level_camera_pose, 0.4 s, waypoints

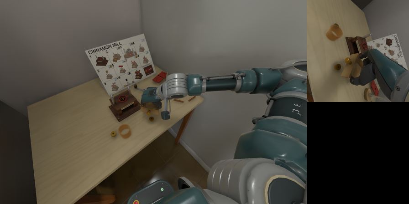R -11 451 351, 8 96 29, -97 1 24, 48, tips 15 7 125, 15 96 127, 6 45 63, -10 42 57, -22 41 51. Base. Camera 557, 0 77 64, 100 0 0
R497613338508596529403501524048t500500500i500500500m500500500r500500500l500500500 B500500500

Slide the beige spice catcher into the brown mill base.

R479605331493597523405500468033t501518499i500486502r500501499l501500500
